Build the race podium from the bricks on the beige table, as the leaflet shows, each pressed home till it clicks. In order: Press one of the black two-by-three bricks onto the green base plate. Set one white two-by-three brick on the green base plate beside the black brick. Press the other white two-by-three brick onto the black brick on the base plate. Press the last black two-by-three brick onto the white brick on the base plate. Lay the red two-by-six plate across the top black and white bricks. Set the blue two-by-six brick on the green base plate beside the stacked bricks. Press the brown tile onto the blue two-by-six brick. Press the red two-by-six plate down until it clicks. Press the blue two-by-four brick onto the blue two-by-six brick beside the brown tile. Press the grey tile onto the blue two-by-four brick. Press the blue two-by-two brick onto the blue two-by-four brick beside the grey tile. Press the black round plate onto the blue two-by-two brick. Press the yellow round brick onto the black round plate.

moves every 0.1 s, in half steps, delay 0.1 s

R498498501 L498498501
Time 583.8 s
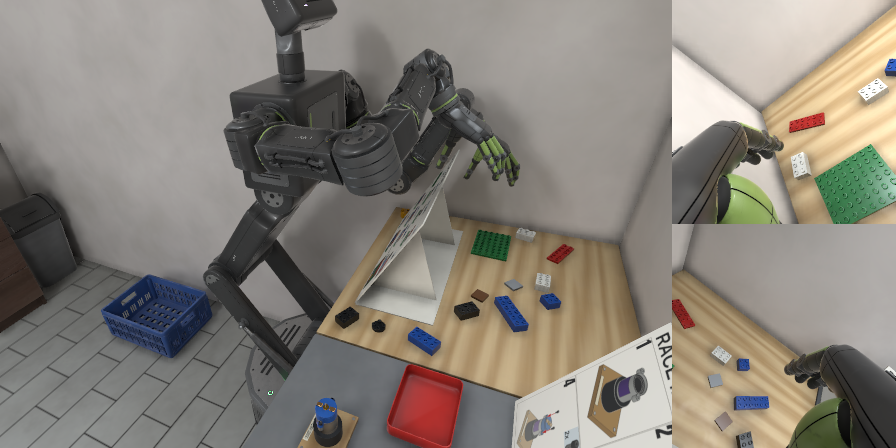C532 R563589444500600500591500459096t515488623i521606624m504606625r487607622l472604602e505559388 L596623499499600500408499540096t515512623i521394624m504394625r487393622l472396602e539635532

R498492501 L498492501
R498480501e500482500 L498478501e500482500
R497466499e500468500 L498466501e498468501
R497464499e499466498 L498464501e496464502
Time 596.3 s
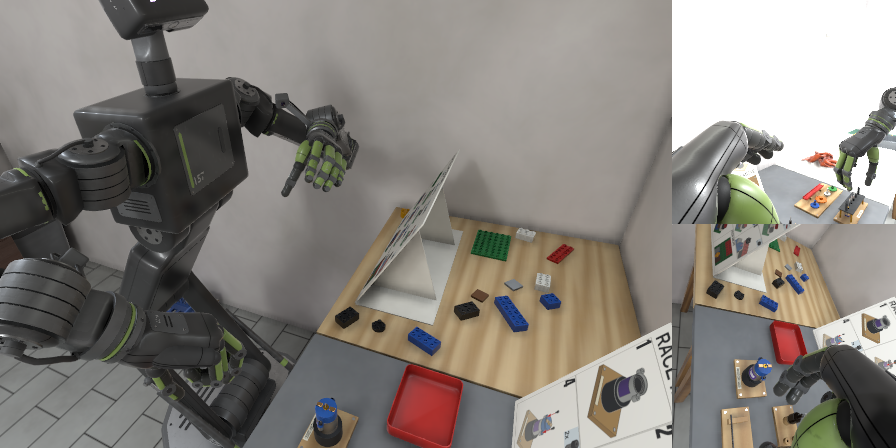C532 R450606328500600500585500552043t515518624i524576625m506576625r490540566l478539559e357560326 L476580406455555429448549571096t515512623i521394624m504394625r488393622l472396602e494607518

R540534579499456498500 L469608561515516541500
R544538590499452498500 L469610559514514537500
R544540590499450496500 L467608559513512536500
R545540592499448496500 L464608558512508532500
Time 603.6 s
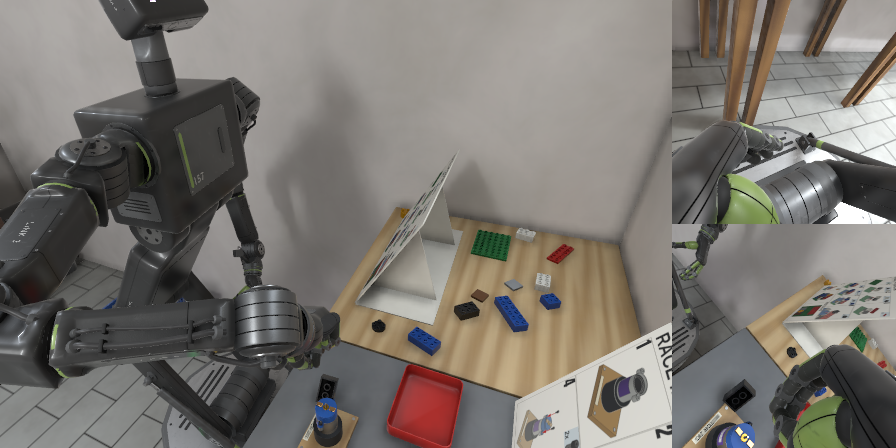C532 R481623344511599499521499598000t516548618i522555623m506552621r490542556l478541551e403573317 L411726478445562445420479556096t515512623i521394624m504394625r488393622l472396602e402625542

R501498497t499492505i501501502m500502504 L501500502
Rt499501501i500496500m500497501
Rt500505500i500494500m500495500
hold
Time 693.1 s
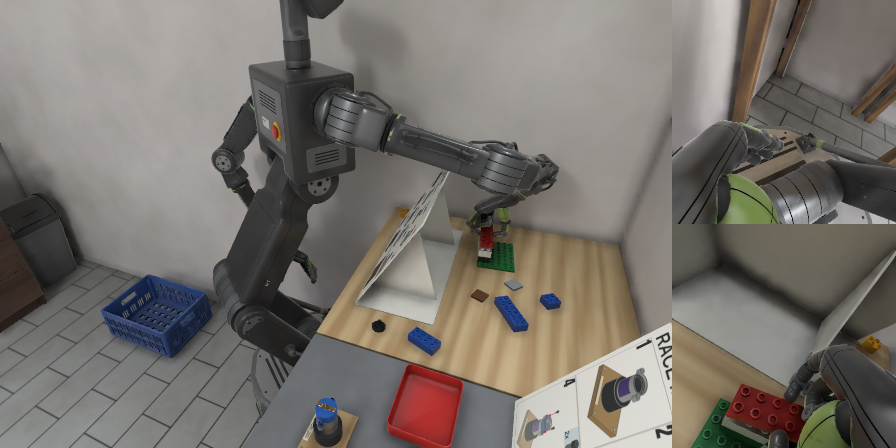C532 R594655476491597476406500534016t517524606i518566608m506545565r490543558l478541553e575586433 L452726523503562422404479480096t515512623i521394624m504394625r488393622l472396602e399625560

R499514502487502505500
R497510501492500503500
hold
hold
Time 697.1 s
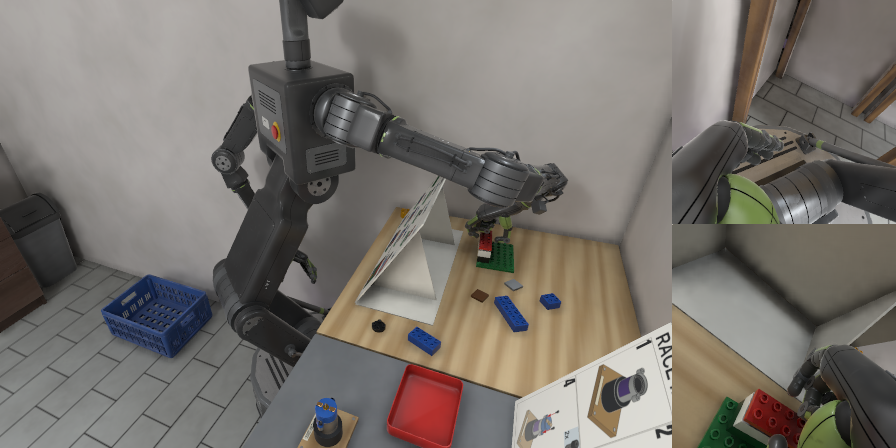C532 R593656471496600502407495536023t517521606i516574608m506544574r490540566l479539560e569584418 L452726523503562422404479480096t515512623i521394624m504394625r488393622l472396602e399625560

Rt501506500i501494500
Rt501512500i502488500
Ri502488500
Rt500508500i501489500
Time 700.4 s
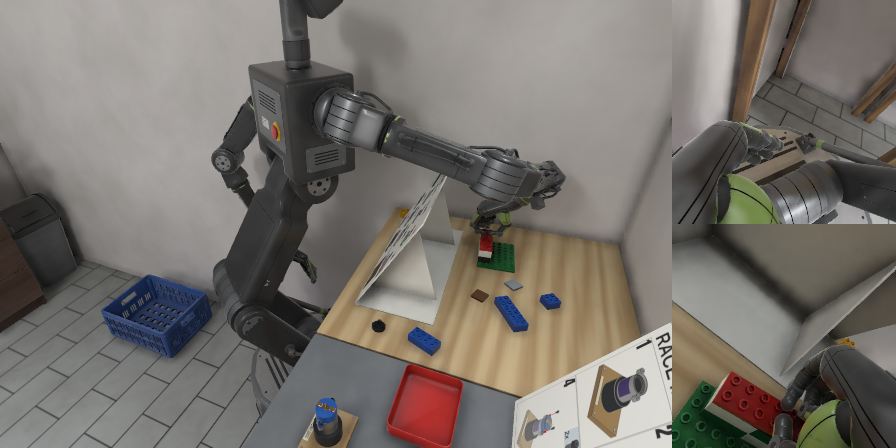C532 R595657479496600502407495536000t518538605i519557607m507543574r490540566l479539559e572586426 L452726523503562422404479480096t515512623i521394624m504394625r488393622l472396602e399625560

R498530499499500502500
R499528497t499498503
R499520497t499497504i499501503
R499498497t499497505i499501504
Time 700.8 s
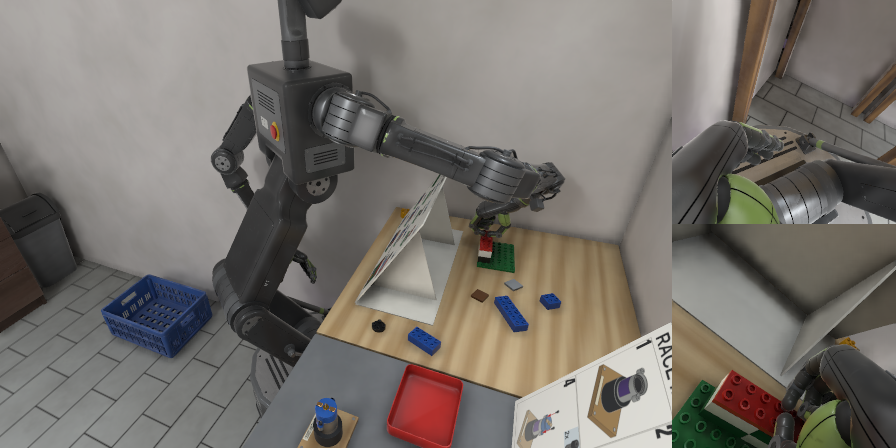C532 R595658479495600502407495536000t518538603i519557605m507543574r490540566l479539559e572587427 L452727523503562422404479480096t515512623i521394624m504394625r488393622l472396602e399625560

R501478498499500497500
R501470498498500495500t499497504i499502503
R498472499497500492500t501500500i500500499
R496482503497500492500
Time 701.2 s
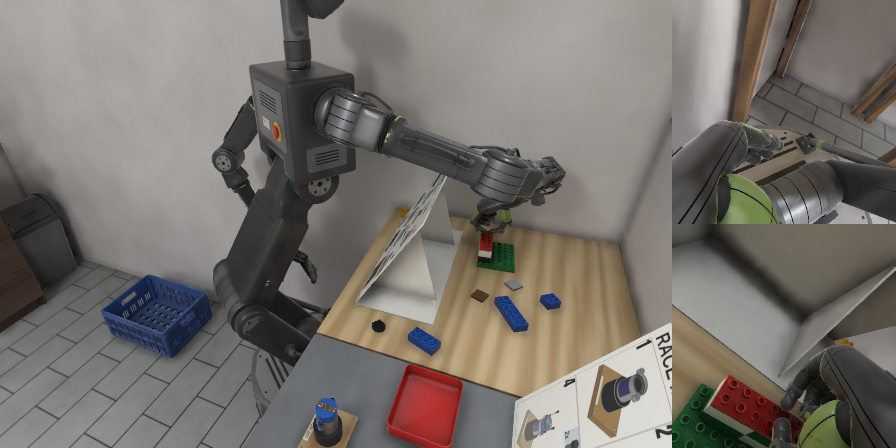C532 R595654479498600501407497536001t517535608i518558610m507543574r490540566l479539559e572585424 L452726523503562422404479480096t515512623i521394624m504394625r488393622l472396602e399625560

Rt501502498
R499498502500500500500
hold
hold
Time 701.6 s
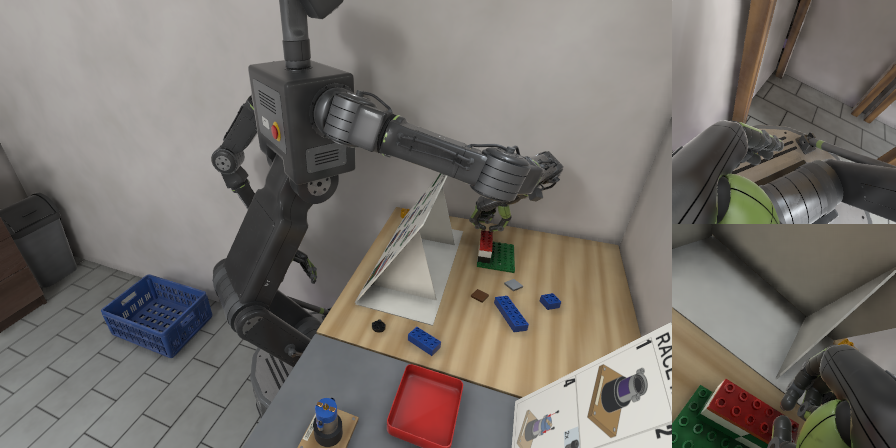C532 R595653479500600500407500536000t518536607i518558608m507543574r490540566l479539559e571584423 L452726523503562422404479480096t515512623i521394624m504394625r488393622l472396602e399625560

hold
R500500500
R501502489502500505500
R500506482503500508500
R500510482501500507500
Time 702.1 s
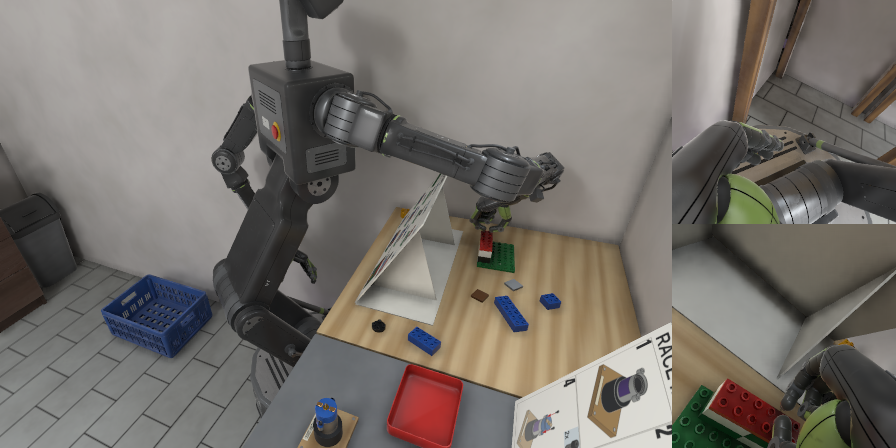C532 R595653478499600501407498536000t518537607i518558608m507543574r490540566l479539559e571584423 L452726523503562422404479480096t515512623i521394624m504394625r488393622l472396602e399625560

R502514487502500505500
R500516496
R498516499
R499518502
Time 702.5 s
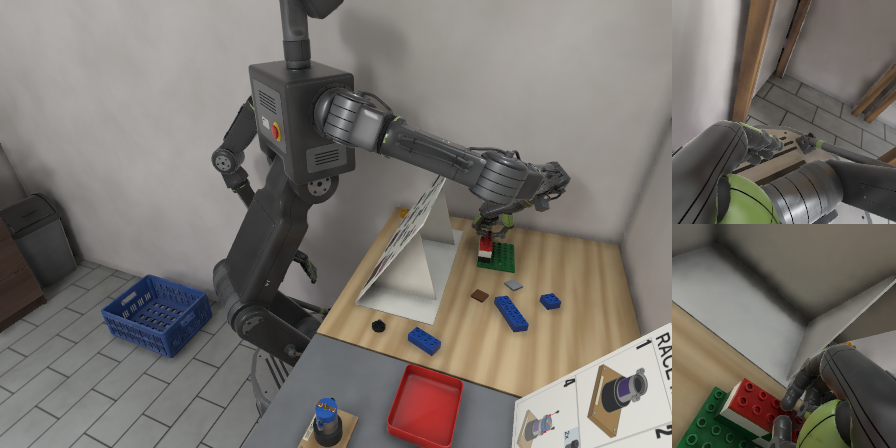C532 R595656475494600502407494536000t518537607i518558608m507543574r490540566l479539559e571586423 L452726523503562422404479480096t515512623i521394624m504394625r488393622l472396602e399625560

R499522502
R500524500
R500528500
R500528500
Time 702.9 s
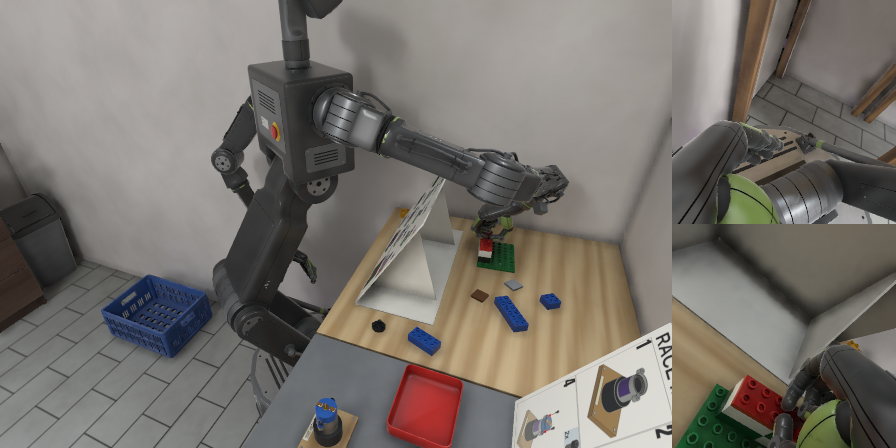C532 R595658475495600503407494536000t518538604i519557606m507543574r490540566l479539559e571587424 L452726523503562422404479480096t515512623i521394624m504394625r488393622l472396602e399625560

R498522499t499498503i499500503e501500503
R501500498498500499500t499498504
R501478498497500496500i499501504
R500468500496500494500t499498503i499501503
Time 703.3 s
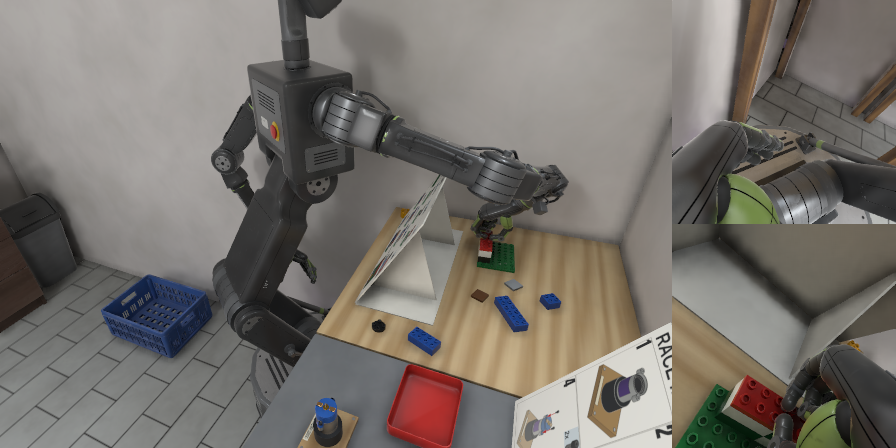C532 R595658475495600502407494536000t518537605i519557607m507543574r490540566l479539559e571586424 L452727523503562422404479480096t515512623i521394624m504394625r488393622l472396602e400625560

R497470501497500492500t499500500i500501500
R496484503499500493500t500501499i500500499
R497492501
Ri500499499
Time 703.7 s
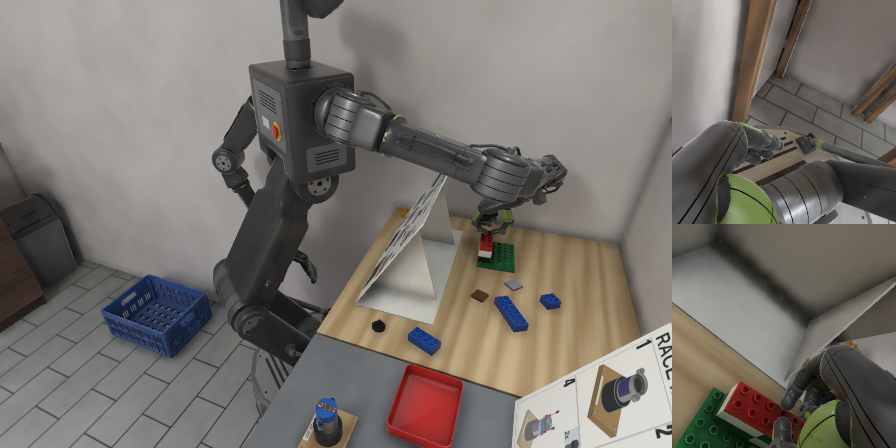C532 R595653475500600500407500536000t517536607i518558609m507543574r490540566l479539559e570583421 L452726523503562422404479480096t515512623i521394624m504394625r488393622l472396602e400625560

hold
Rt500493499i499507499
R499492502t499482500i498516500
R499488502t499484501i498517500
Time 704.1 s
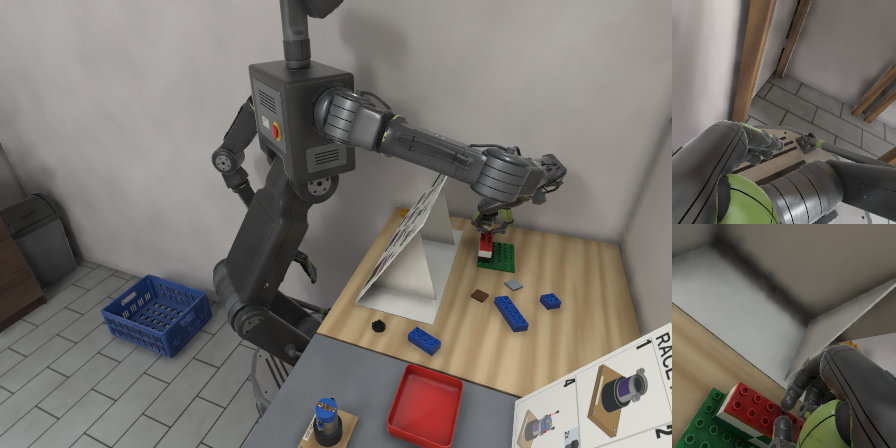C532 R595653475500600500407500536000t517535607i518558608m507543574r490540566l479539559e570583420 L452726523503562422404479480096t515512623i521394624m504394625r488393622l472396602e400625560

R500490500
Rt500496500
Rt500498499
R499498502
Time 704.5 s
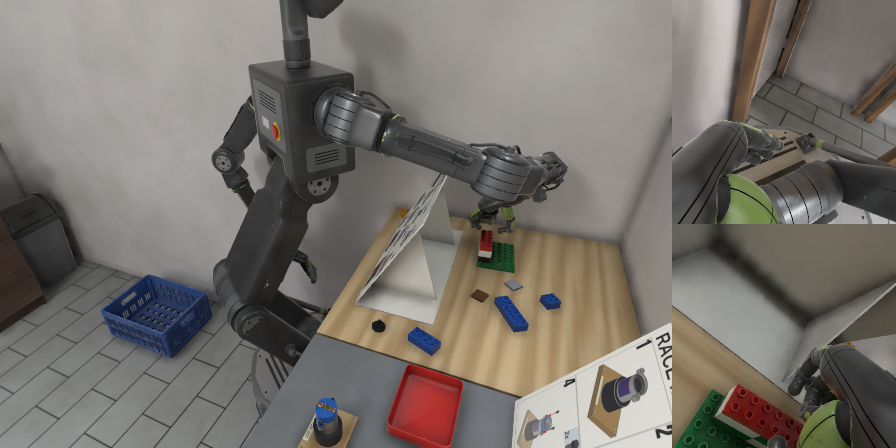C532 R595651475500600500407500536025t516520607i516575608m507543574r490540566l479539559e570583420 L452726523503562422404479480096t515512623i521394624m504394625r488393622l472396602e400625560

hold
Rt501498504i500504506m499500505
Rt503490513i501514515m499504523
Rt500480517i505524516m498527544
Rt496474512i507524509m500551544
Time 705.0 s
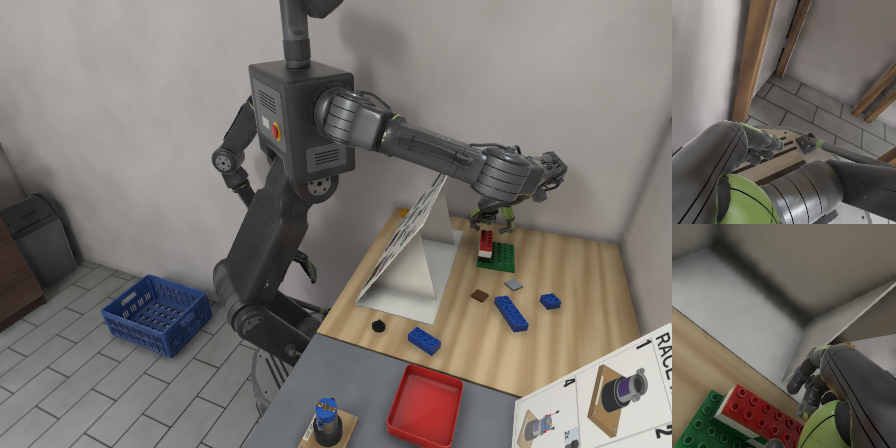C532 R595651475500600500407500536031t517516612i516581616m506543582r490540566l479539559e570583420 L452726523503562422404479480096t515512623i521394624m504394625r488393622l472396602e400625560

Rt498479504i506512502m499557526
Rt499490500i503504500m502534507
Rt500496499i501502500m501518500
hold
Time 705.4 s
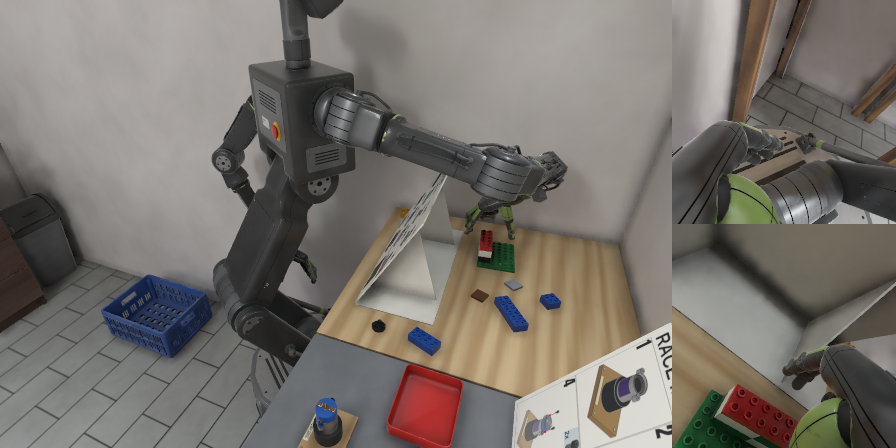C532 R595651475500600500407500536096t516489623i523604625m505600626r490540566l479539559e570583420 L452726523503562422404479480096t515512623i521394624m504394625r488393622l472396602e400625560

hold
R501476498500504500500t500506502i501493501m501492500
R499456493500510500500t500511501i501488500m501488499
R499454475498532499500t500511501i500490500
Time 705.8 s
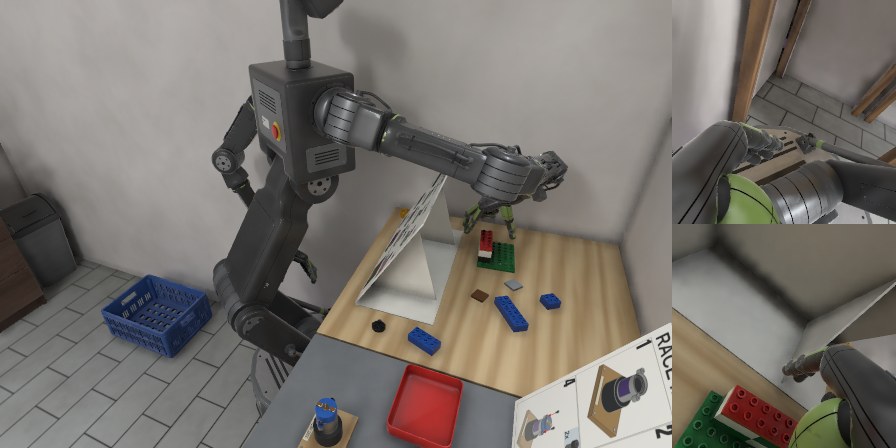C532 R595649475500600500407500537096t515489623i523602625m506605626r490540566l479539559e570582419 L452726523503562422404479480096t515512623i521394624m504394625r488393622l472396602e400625560

R496470458498554499500t500511500m500488500
R494486448498568499500t500510499i500492499m500487500
R494496445498570499500t500511500i500489500m500488501
R493500447500570500500t500512500i500489500m500488500
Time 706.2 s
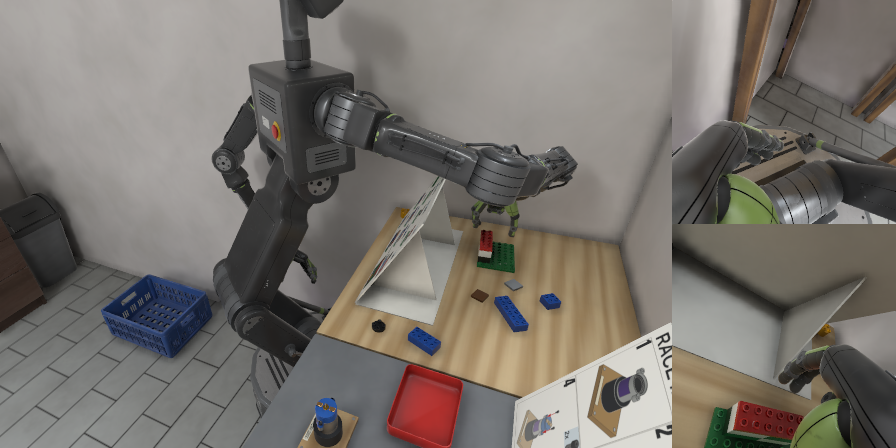C532 R595643467500600499426501567070t515504624i523590626m507588625r490540566l479539559e563577406 L452726523503562422404479480096t515512623i521394624m504394625r488393622l472396602e400625560

R494502448498570499500t500510500m500495500
R494502448498570499500t500504500i500495500m500495500
R494502448499568497500t500503500i500496500
R494502448498568499500t500501500i500499500m500498500
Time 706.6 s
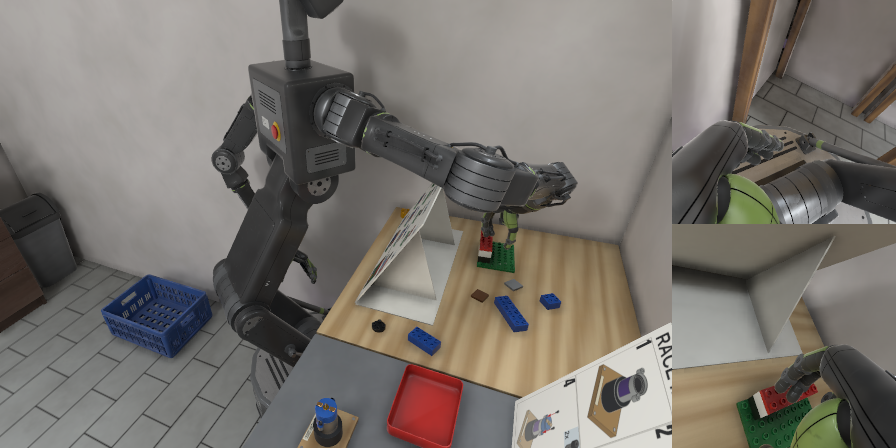C532 R594643455500600498469502595048t515516624i523579626m507578625r490540566l479539559e549571392 L452726523503562422404479480096t515512623i521394624m504394625r488393622l472396602e400625560

R496504449498568499500t500510499i500495500m500495499r500501498l500500499
R496504449498570499500t500503500i500498500m500498500r500501500l500499500e441464466
R496502449498570499500t500499500i500499500m500501500r500500501e444466474
R496500449498570499500t500496500l500500501e446468478
